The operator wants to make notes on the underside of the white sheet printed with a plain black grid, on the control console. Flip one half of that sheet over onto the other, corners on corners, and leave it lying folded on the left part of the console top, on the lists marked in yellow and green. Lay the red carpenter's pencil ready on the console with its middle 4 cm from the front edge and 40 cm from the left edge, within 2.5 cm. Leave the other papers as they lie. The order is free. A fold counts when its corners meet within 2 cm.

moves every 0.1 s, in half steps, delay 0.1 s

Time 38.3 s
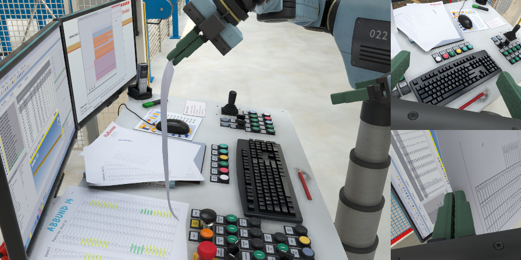C525 R488549434426567505566575495001e549531501 L576568441432540561568506573110e684571399

hold
hold
hold
hold
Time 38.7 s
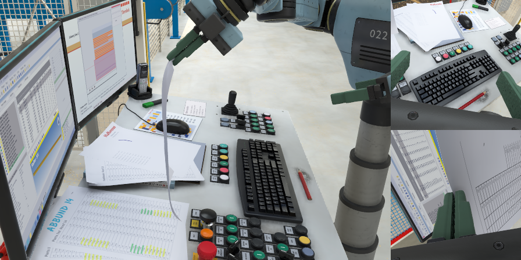C525 R488549434426567505566575495001e549531501 L576568441432540561568506573110e684571399

hold
hold
hold
R500500508
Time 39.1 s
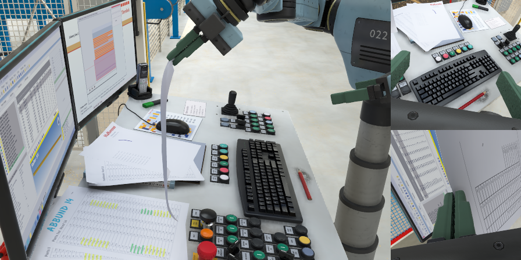C525 R488549434426567505566575495001e549531501 L576568441432540561568506573110e684571399

R500500516501500498500
R497502520
R497502518
R499500510502500501500
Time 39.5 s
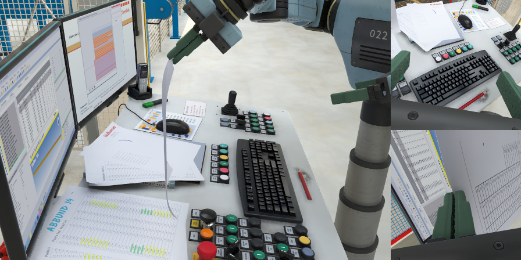C525 R487549437426567505567574495001e544531505 L576568441432540561568506573110e684571399

hold
hold
hold
hold
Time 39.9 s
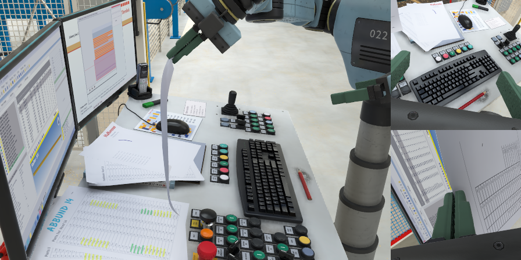C525 R487549438426567505567574496001e543532506 L576568441432540561568506573110e684571399

R500504500e502500501 L500504500e500506500
R501514498e502512501 L500516500e500516500
R500528500e500528500 L500528500e500528500
R500542500e498538501 L500538500e500538500
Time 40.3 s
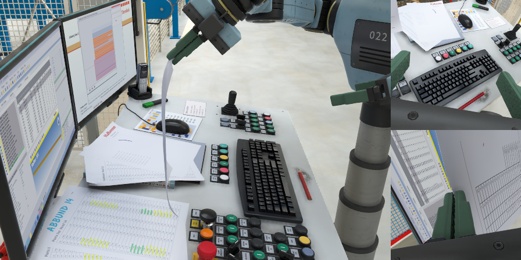C525 R487550438426567505567574496001e543533506 L576570441432540561568506573110e684573399

R500550500e495546503 L500548500e502544501
R500548500e498544501 L500548500e502544501
R500546500e498544501 L500546500e502544501
R500538500e500540500 L500540500e500540500
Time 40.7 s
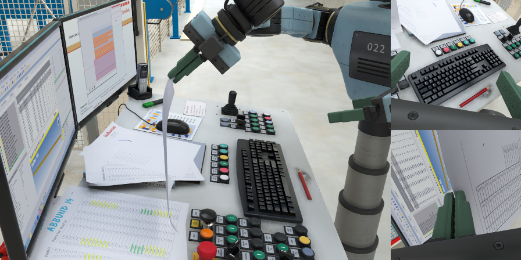C525 R488562438426567505567574496001e542544506 L576581441432540561568506573110e684584399

R500538500e500540500 L500538500e500538500
R500536500e500536500 L500536500e500536500
R500536500e499536502 L500536500e500536500
R500534500e499534502 L500536500e500536500
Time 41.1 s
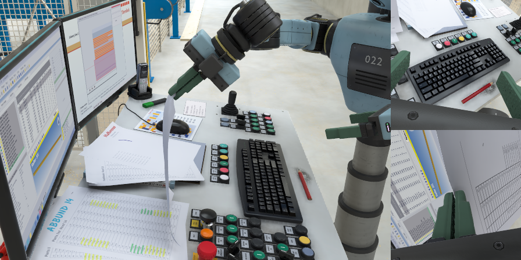C525 R488570438426567505567574496001e542552506 L576589441432540561568506573110e684592399

R500536500e500536500 L500536500e500536500
R500534500e500534500 L500534500e501534498
R500536500e500536500 L500534500e501536498
R500536500e500538500 L500536500e498538499
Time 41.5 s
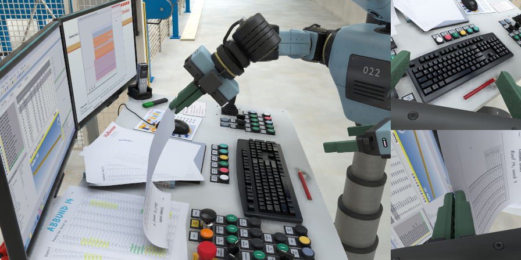C525 R488578438426567505567574496001e542560506 L576597441432540561568506573110e684600399

R500538500e500538500 L500538500e500538500
R500536500e500536500 L500536500e500536500
R500534500e500534500 L500534500e500534500
R500532500e500532500 L500532500e498534499
